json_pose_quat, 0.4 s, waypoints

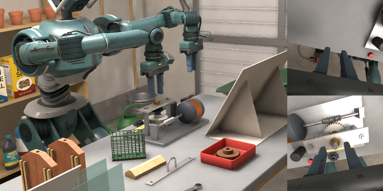R 467 -8 157, 0 1 -100, 0 -100 -1, 38. L 409 322 171, 0 0 -100, -1 -100 0, 23. Base. Camera 1487 -1333 625, -61 75 -27, 78 62 -6
{"right": {"position": [0.467, -0.008, 0.157], "rotation": [0.006, -1.000, 0.002, -0.002], "gripper": 0.038}, "left": {"position": [0.409, 0.322, 0.171], "rotation": [0.002, -1.000, 0.003, 0.002], "gripper": 0.023}, "base": [0.000, 0.000, 0.000]}

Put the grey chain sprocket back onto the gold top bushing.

{"right": {"position": [0.351, 0.030, 0.060], "rotation": [0.006, -1.000, 0.002, -0.003]}, "left": {"rotation": [0.002, -1.000, 0.004, 0.002]}}
